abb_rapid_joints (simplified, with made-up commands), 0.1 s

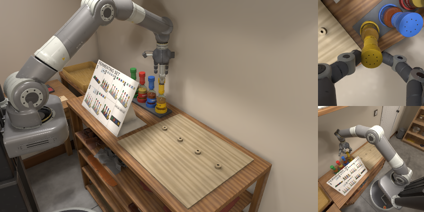R joints -15 47 11 69 -28 75 -62, 698 252 223, 1 3 -100, 40 92 3, 29, tips 0 -27 174, 30 102 174, 0 26 177, -30 94 176. Torso joints 810. Base. Camera 140 -897 796, 37 78 -50, 91 -42 1
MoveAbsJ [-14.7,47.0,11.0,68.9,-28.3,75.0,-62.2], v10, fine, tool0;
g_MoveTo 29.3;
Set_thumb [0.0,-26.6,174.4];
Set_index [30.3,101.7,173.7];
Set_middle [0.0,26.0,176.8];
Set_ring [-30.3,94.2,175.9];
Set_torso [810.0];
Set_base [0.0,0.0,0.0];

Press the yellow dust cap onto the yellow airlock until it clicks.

MoveAbsJ [-14.7,47.4,11.0,69.2,-28.2,74.2,-61.8], v40, fine, tool0;
g_MoveTo 14.7;
Set_thumb [0.0,4.7,159.8];
Set_index [30.3,101.4,173.9];
Set_middle [0.0,-22.2,150.8];
Set_ring [-30.3,94.3,175.8];
